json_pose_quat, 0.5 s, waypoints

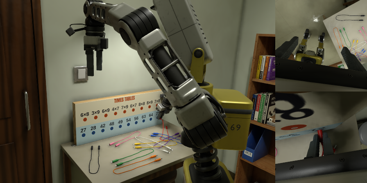R 140 -811 69, 29 -34 -90, -76 -65 -1, 11. L 400 -40 524, 0 0 -100, 0 -100 0, 110. Base. Camera 176 805 668, 8 -97 -25, -100 -9 3
{"right": {"position": [0.140, -0.811, 0.069], "rotation": [0.093, 0.884, -0.408, 0.209], "gripper": 0.011}, "left": {"position": [0.400, -0.040, 0.524], "rotation": [0.001, 1.000, 0.000, 0.001], "gripper": 0.110}, "base": [0.000, 0.000, 0.000]}

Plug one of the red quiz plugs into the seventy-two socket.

{"right": {"position": [0.143, -0.813, 0.069], "rotation": [0.101, 0.881, -0.406, 0.219], "gripper": 0.000}, "left": {"position": [0.401, -0.042, 0.522], "rotation": [0.000, 1.000, 0.000, 0.000]}, "base": [0.000, 0.000, 0.001]}
